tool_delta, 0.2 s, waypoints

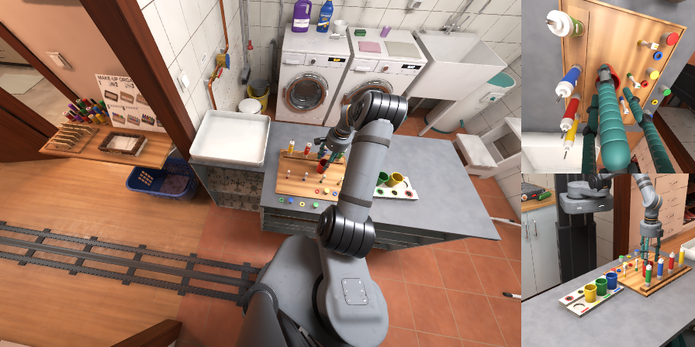R 332 738 497, 0 100 0, 71 -1 -71, 65. Base. Camera 839, 0 87 50, 100 0 0

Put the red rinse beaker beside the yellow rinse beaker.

R501500521500500500500 B500500500
